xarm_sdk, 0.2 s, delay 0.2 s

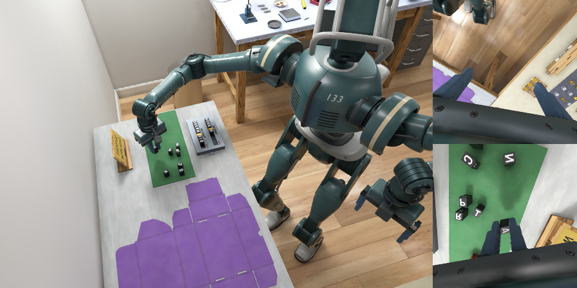R 520 -389 59, 0 0 -100, 100 5 0, 17. L 292 356 240, 0 0 -100, 0 100 0, 110. Base. Camera 835 390 1031, -40 -50 -77, -75 66 -4
right.set_servo_cartesian([520.3, -389.0, 59.0, 179.9, 0.0, 92.9])
right.set_gripper_position(131)
left.set_servo_cartesian([291.8, 355.8, 240.5, -180.0, 0.0, -179.9])
left.set_gripper_position(850)
base.move(0.0, 0.0, 0.0)

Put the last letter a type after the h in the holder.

right.set_servo_cartesian([483.9, -375.5, 78.7, 180.0, -0.1, 88.4])
right.set_gripper_position(69)
left.set_servo_cartesian([291.7, 355.9, 240.5, -180.0, 0.0, -179.9])
base.move(-0.1, -0.1, 0.0)
